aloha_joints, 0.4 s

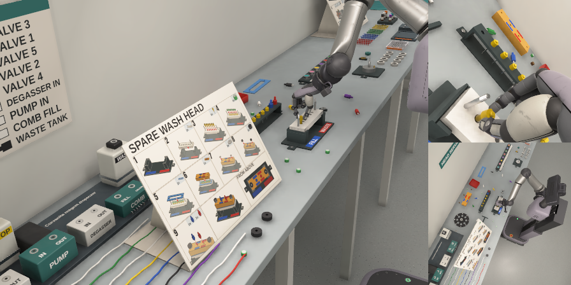R joints 129 5 51 121 67 57 -58, 423 65 81, 3 0 -100, 100 1 3, 2, tips 13 29 105, 13 50 105, 6 37 54, -9 35 49. Torso joints 769. Base. Camera -110 1369 711, 49 -74 -45, -85 -53 -5
[2.248, 0.094, 0.884, 2.120, 1.165, 0.994, -1.006, 0.03, 0.013, 0.029, 0.105, 0.013, 0.050, 0.105, 0.006, 0.037, 0.054, -0.009, 0.035, 0.049, 0.769, 0.000, 0.000, 0.000]

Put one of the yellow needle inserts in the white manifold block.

[2.216, 0.076, 0.864, 2.112, 1.124, 0.993, -0.971, 0.00, 0.013, 0.032, 0.104, 0.013, 0.047, 0.104, 0.006, 0.037, 0.054, -0.009, 0.036, 0.048, 0.769, 0.000, 0.000, 0.000]
